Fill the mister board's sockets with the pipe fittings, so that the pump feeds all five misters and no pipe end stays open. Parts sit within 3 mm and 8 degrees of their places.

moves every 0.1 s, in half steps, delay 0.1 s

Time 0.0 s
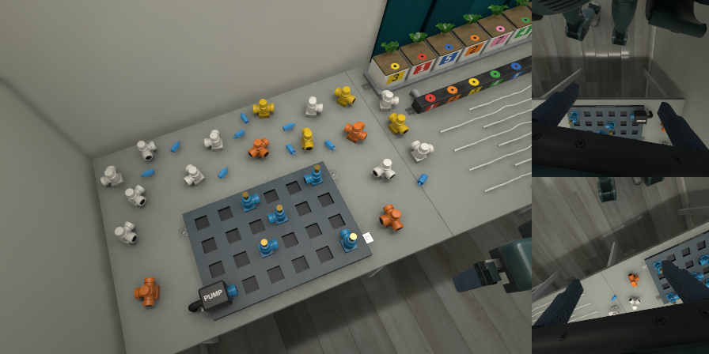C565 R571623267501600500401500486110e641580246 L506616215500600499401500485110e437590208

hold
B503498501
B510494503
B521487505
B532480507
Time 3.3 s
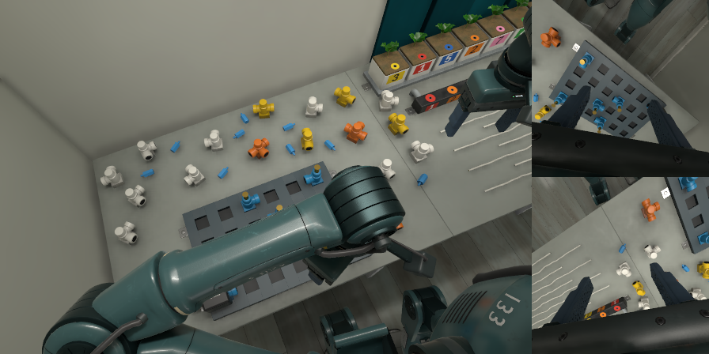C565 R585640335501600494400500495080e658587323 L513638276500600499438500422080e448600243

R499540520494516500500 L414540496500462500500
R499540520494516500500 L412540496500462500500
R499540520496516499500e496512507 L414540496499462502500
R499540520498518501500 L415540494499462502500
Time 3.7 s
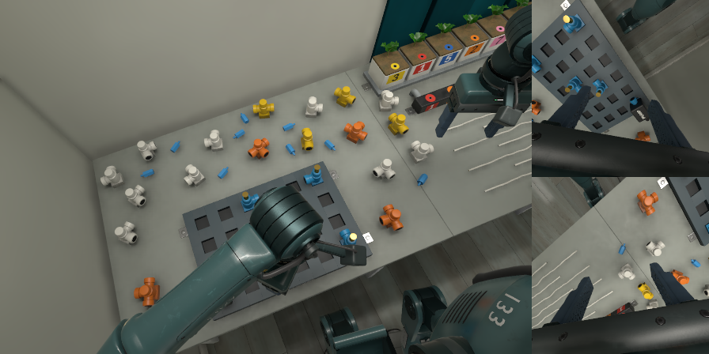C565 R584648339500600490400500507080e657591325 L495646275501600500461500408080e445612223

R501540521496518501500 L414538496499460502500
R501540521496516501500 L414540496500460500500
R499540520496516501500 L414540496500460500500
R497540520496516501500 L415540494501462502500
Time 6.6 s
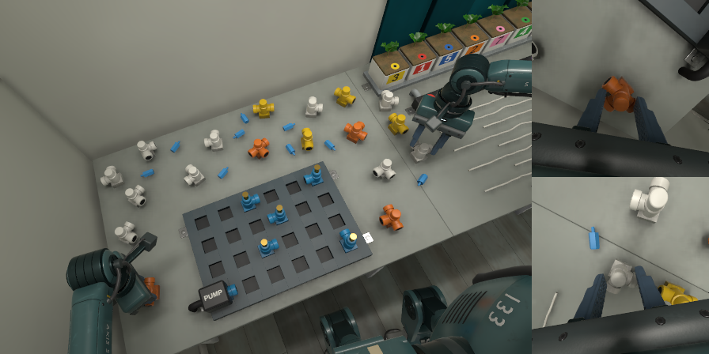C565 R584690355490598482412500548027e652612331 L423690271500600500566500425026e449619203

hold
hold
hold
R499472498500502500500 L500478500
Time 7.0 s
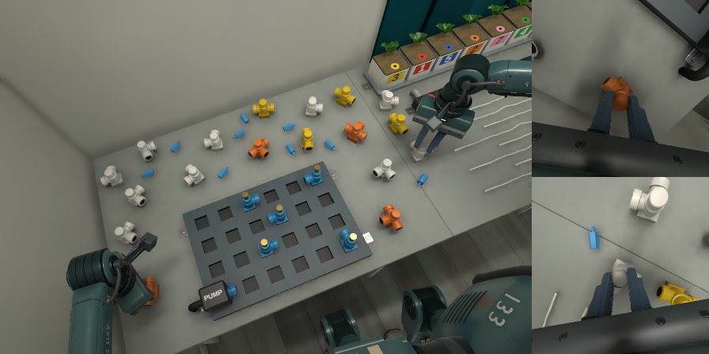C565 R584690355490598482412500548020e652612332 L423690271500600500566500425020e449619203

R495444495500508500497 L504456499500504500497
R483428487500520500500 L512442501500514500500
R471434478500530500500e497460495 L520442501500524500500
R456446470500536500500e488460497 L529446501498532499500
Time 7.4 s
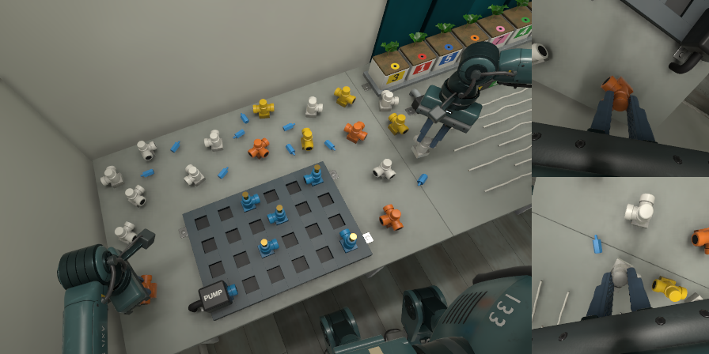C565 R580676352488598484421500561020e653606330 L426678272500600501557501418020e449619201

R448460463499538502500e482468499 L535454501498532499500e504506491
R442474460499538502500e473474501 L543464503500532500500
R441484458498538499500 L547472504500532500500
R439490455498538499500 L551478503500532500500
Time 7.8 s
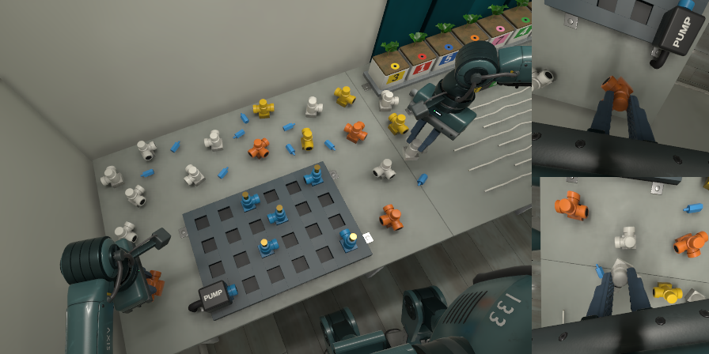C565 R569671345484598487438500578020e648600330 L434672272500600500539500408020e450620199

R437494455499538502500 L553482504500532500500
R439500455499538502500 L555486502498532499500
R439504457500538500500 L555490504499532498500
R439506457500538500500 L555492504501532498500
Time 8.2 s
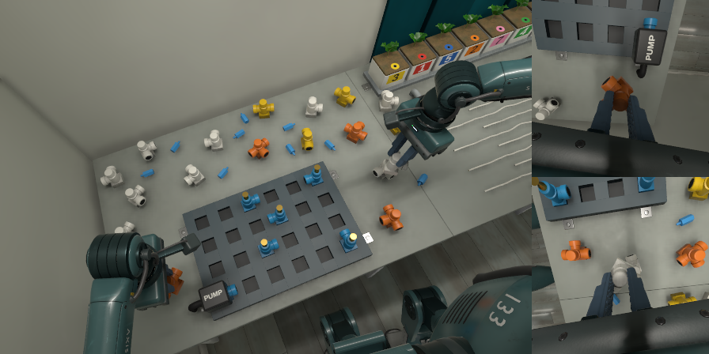C565 R555671335481598493465500594020e638596331 L447668273500600500513500401020e450620198

R439508457500538500500 L555494504500532500500
R441508456500538500500e436478491 L555496504500532500500
R439508455499540502500e431478488 L557498505500534500500
R439508457499540502500e432478484 L557500505501532498500
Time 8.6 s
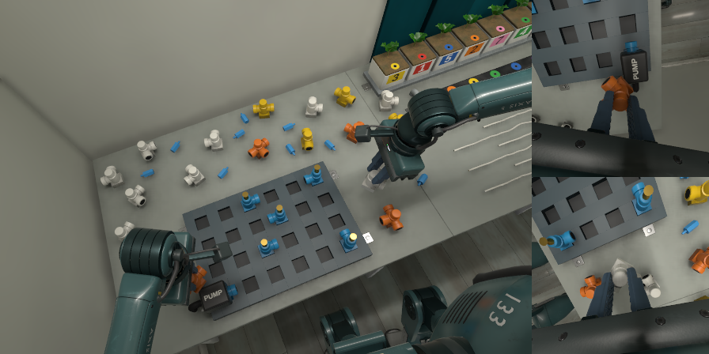C565 R544672327480598498488500599020e625592329 L457668273500600500492500400020e450619199

R439508457500538500500e428484481 L557502505500532500500
R441510458500538500500e427488479 L555506504500532500500
R441510456499538502500e428488475 L555510504500532500500
R441508458499538502500 L553518504501532498500
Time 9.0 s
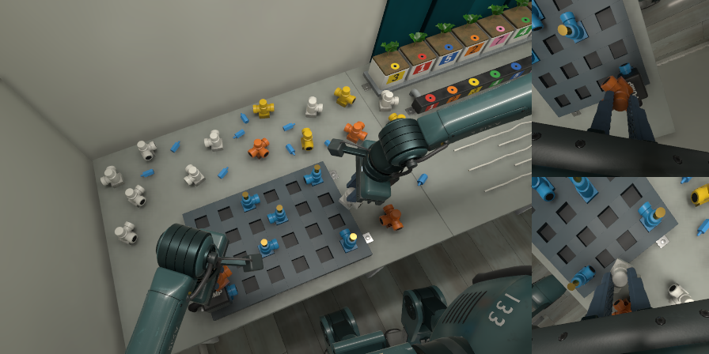C565 R531674318480598504516500599020e610589325 L468669274500600500470500405020e449619202

R439510455498538499500 L548526504501532498500
R441512456498538499500 L538538504498532499500
R443514458500536500500 L530546504500530500500
R455520467499528502500 L518548501500522500500
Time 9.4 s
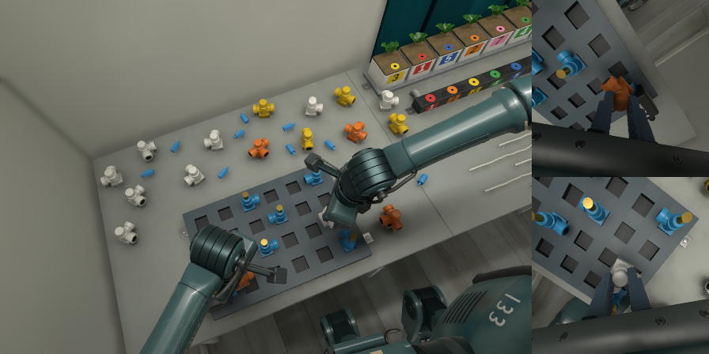C565 R519677309482598508541500591020e594589317 L477676275500600500448500414020e447618206

R469526477499516502500e463520484 L506542500500512500500
R485520488e481518495 L502526501
R495508497500502500500e494510500
Re499504502
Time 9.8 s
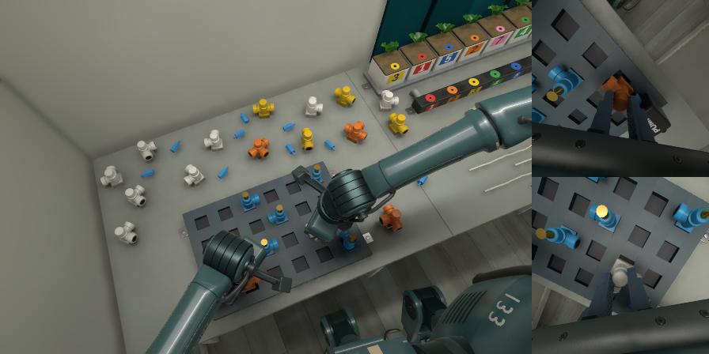C565 R514680306482598510548500587020e589592315 L478682275501600500444500417020e447618207

hold
L500500500
R501504502 L504502501
R502510507502500499500e502518509 L510508501
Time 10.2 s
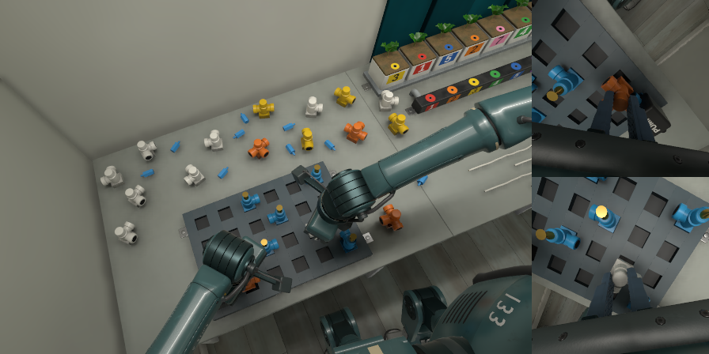C565 R515681306482598510548500588020e589592315 L479682275500600500444500417020e447618207

R502518507e499526510 L508514500
R501522504e501526511 L504516499
R500522500e500524508 L500518500
R500520500e502524509 L500518500
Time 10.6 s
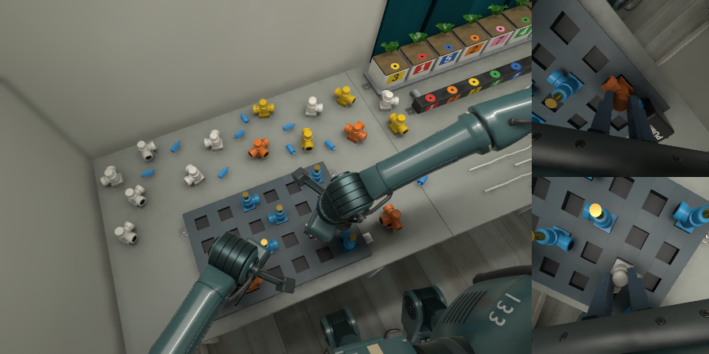C565 R515685307483598511548499588020e589597317 L479685275501600500444500417020e447619208

R500520500e502526509 L500520500
R500518500e500522506 L500520500
R500512500
L500504500
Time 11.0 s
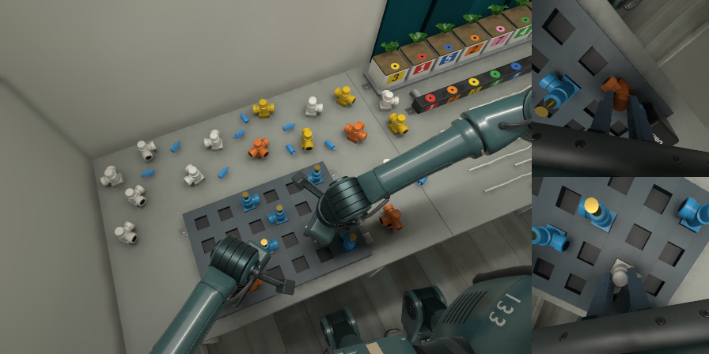C565 R515688307482598511548499587020e589602319 L479688275501600500444500417020e447619209

hold
hold
R502502501500500500540 L500502500500500500540
R502500501500500500540 L499500502500500500540
R499492502500500500540 L499494502500500500540
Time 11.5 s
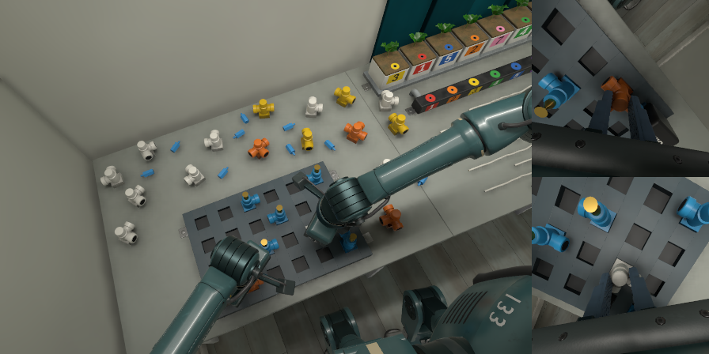C565 R515688307482598511549499587034e590602319 L479689275501600500444500417032e447619209

R500482500500500500540 L500482500500500500540
R506464508500500500537 L496462501500500500539
R518452519501504502500 L486446505500496500500
R539454548504516507500 L459444516501484498500
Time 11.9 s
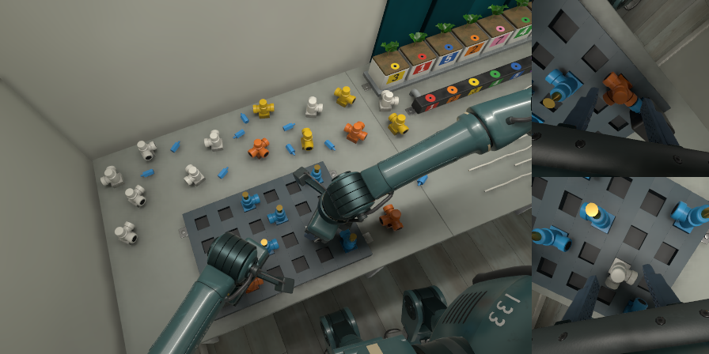C565 R517680310481597512550499586075e593598320 L477680276501600500446500416073e447618208

R559466573507526512500 L431452525501470498500
R570482589509532513500 L413468533500464500500
R571492591509532513500 L408482536500464500500
R573500592511532513500 L403494539500464500500
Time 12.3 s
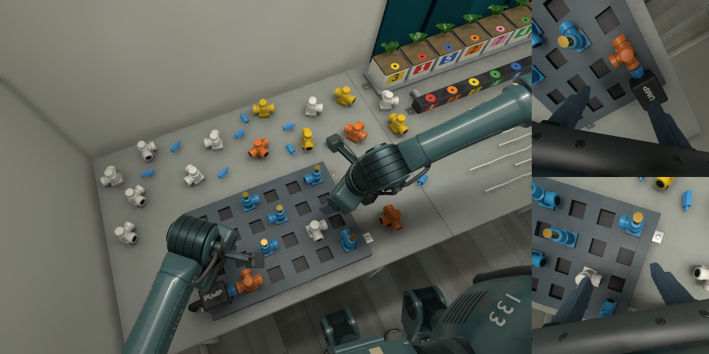C565 R532677328476594523569499573080e608591325 L459674283501600500469501405080e447618208

R573500594512534511500 L403502539499462502500
R573500592512534509500 L405508537499462502500
R573500592514532510500e561488506 L404510537500464500500
R573500592516532510500 L404510537500464500500
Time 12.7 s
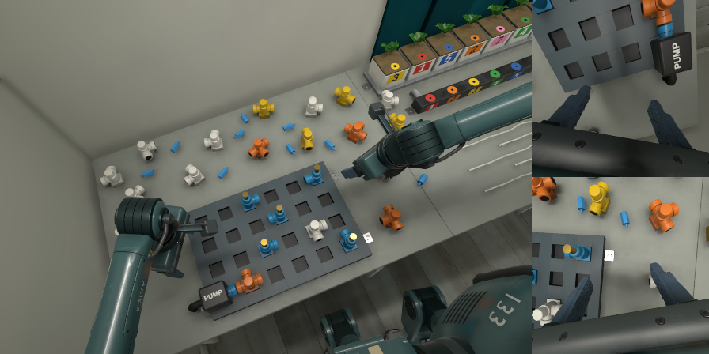C565 R545677344476590536582500557080e623589328 L441675289501600500492500400080e445618215

R575498592516532508500 L405512537501464502500
R577500593514534508500e561518510 L405512539501462502500e496492555
R577502593514534508500e563530512 L405514539499462502500
R577504593517532507500e561542512 L405512539499464502500
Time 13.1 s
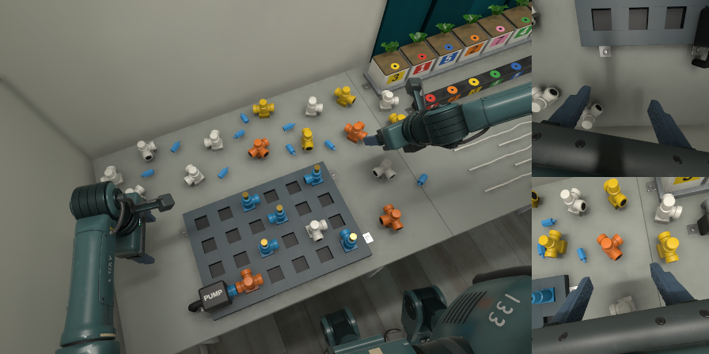C565 R563677366481583552594501533080e635592329 L419678298501600500522500402080e444617227

R574506588515530504500e553544510 L410516534499466502500
R557514567512522503500 L429518527501476502500
R538516543508512502500 L451518520501488502500
R519514522 L475514510
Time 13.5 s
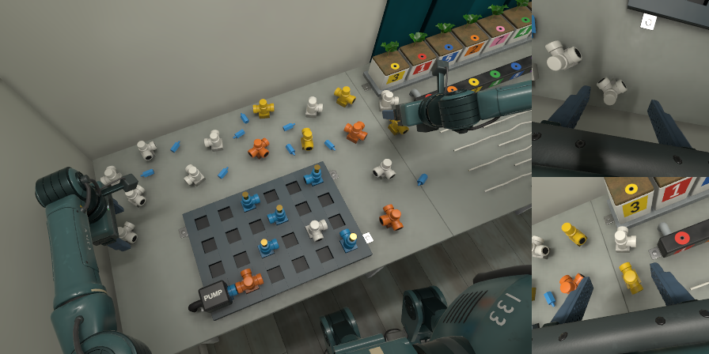C565 R573680378487579560598500520080e644599331 L406681303501600500536500407080e445617240

hold
hold
hold
hold
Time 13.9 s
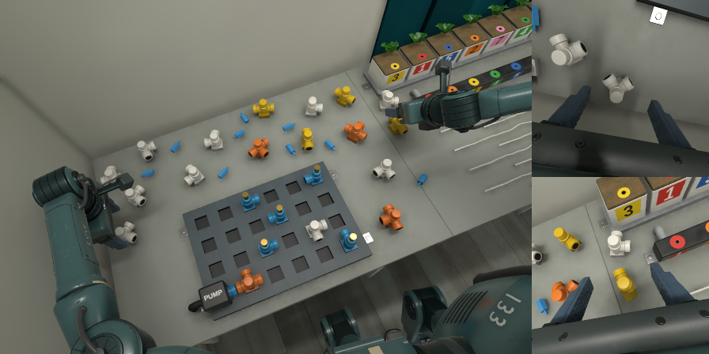C565 R574680379487579560598500520080e644599331 L405682304500600500536500407080e445617241

hold
R499498498
hold
R498500499
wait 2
R501522498500500500460 L489522501500500500460
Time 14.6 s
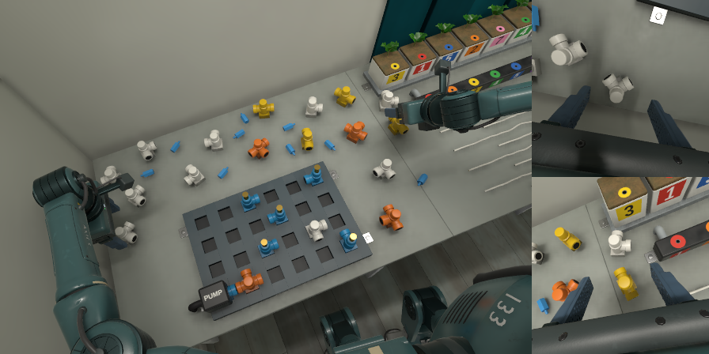C565 R574680379487579560598500520080e644599331 L405682304500600500536500407080e445617241

R503544497500500500460 L481542501500500500460
R503548497498500499460 L485544502500500500460
R502532499500502500460 L493530502500500500460
R501514498500500500460 L498514499500500500460
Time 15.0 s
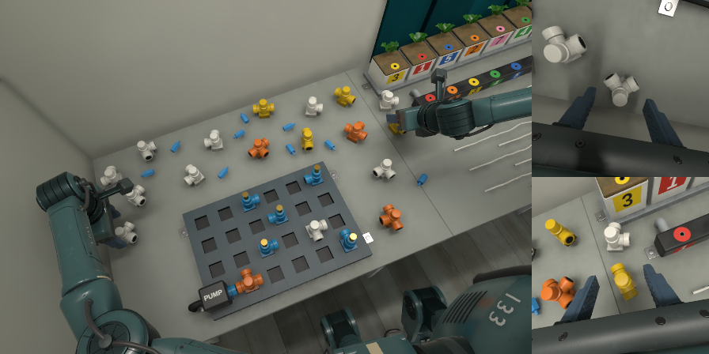C565 R574688378488579560598500520049e643604332 L402689304500600500536500407053e446620245

R500506500500500500500 L500506500500500500465
hold
hold
hold
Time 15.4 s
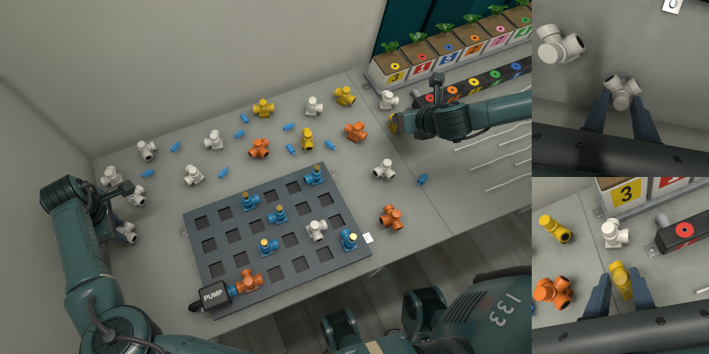C565 R574689378488579560598500520020e643605332 L402690304500600500536500407021e446620245

hold
hold
R500500500500500500497 L500498500500500500497
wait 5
R499472498500498500500e511492497 L500488500
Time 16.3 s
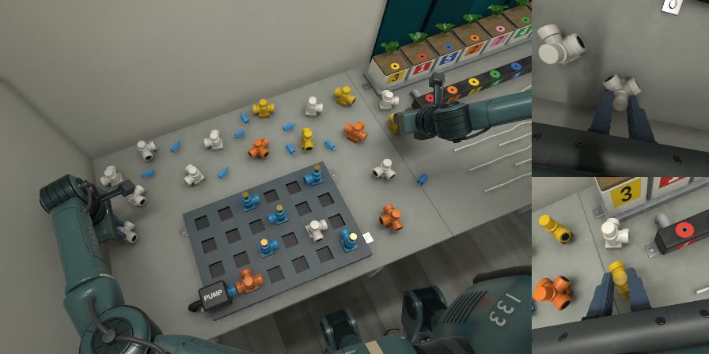C565 R574689378488579560598500520020e643605332 L402690304500600500536500407020e446620245

R493444494500494500500e522484493 L501476498
R475422483500484500500e519468491 L505460497500496500500
R456420470501474498500e505456489 L509450496500492500500
R433428456500466500500e490458491 L520448493500486500500
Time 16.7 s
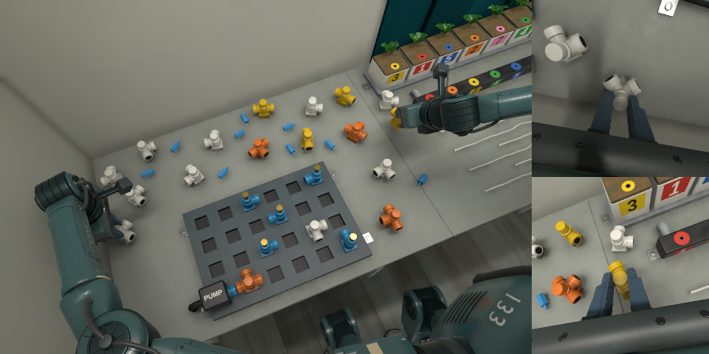C565 R570675375482579559595500530020e646599331 L403682304500600500539500408020e446618243

R420446444500464500500e474468495 L530450489500480500500
R413464438500464500500e459480500 L541460484500478500500
R408476434500466500500e452484500 L550472482500478500500
R408482434500466500500e446490500 L555484479501478498500
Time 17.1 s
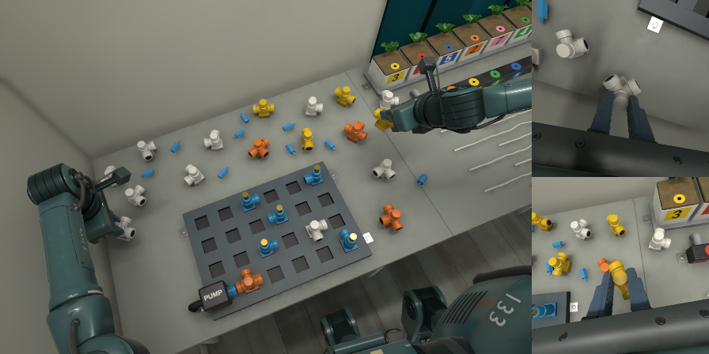C565 R554667364469579553586500551020e639594330 L410675301499600500550501414020e444616233

R406482434500464500500e442492499 L557492480501478498500
R408482434500464500500e445492498 L559500480498478499500
R408484432500464500500e443494495 L559504480498478499500
R408482432499464502500e442496493 L558506478500478500500
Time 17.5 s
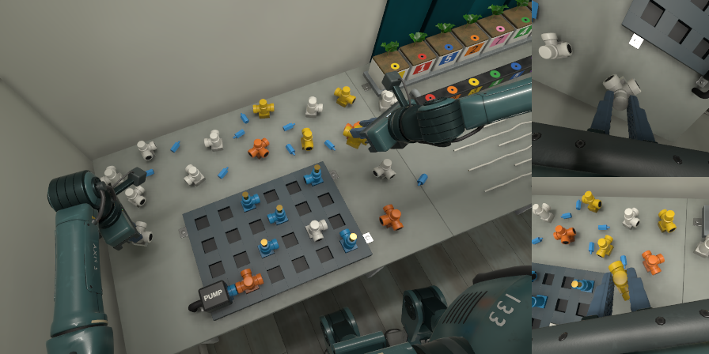C565 R535663350457579543571500571020e627592329 L422673297500600500563500423020e444616225

R408482432499466502500 L558508478501478498500
R408480432500466500500 L559508480501478498500
R410484433500464500500 L559508480501478498500
R410486433500464500500 L557508480500478500500
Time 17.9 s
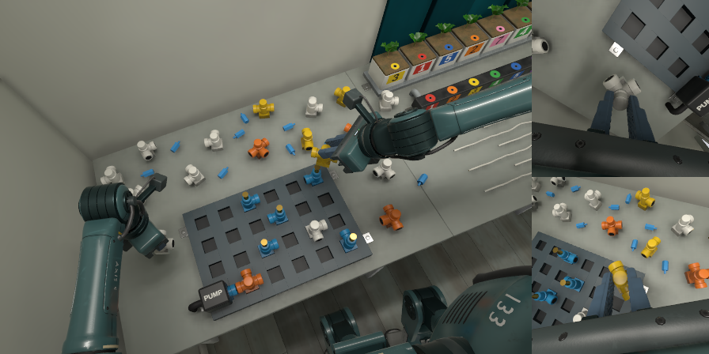C565 R513659335446579529548500588020e614593327 L436675292500600501576500435020e445617217

R409490431499464502500e432512482 L557508480500478500500
R409498431499464502500 L557508480500478500500
R410510433502464501500 L559510480500478500500
R417530437500466500500 L559510480501478498500
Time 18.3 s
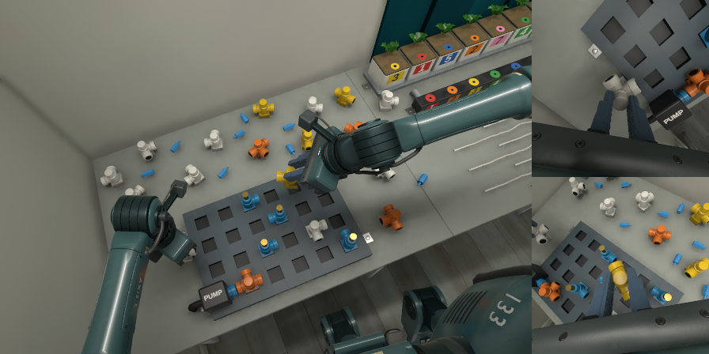C565 R494659320440579514523500597020e599597323 L448677288499600501586501448020e446618213

R426550441500466500500 L557512480501480498500
R444572454499466502500 L550514482498484499500
R461586467501468502500 L543516485498488499500
R481580487502478501500 L527516493500492500500
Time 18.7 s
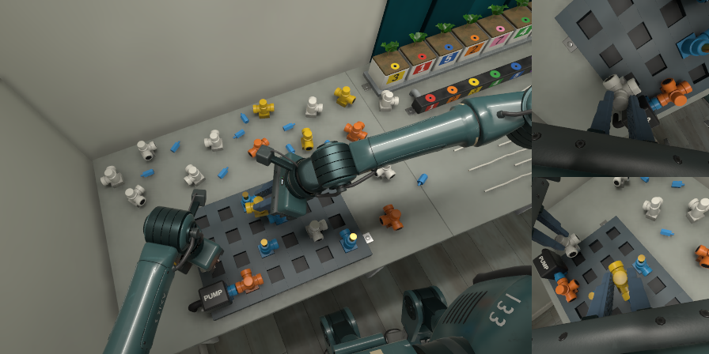C565 R482672310439579500499500600020e588612319 L459679284500600500591500459020e446618210

R493560494500488500500 L509518496
R498532499 L501512498
R500512500
L500500500
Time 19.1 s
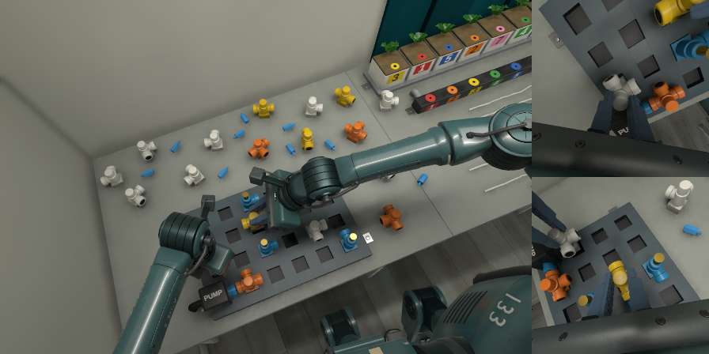C565 R480681310439579496494500600020e586618318 L460682283500600501592500461020e446618210

hold
hold
hold
R501500502
hold
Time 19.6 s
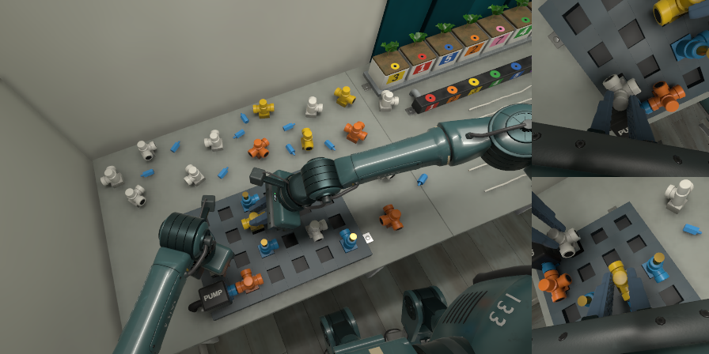C565 R481681310439579496494500600020e586618319 L460682283500600501592500461020e446618210

hold
hold
R502508499500498500500 L498502501
R503516497 L498508501499500498500
R502520499 L498514501
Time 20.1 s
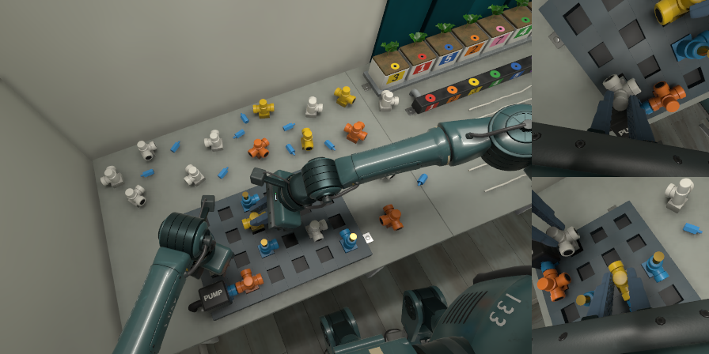C565 R481682309439579496493500600020e587619319 L460683283501600500592500460020e446618210

R500520500 L498516501
R500524500 L500518500
R500524500 L500518500
R504524501 L500520500
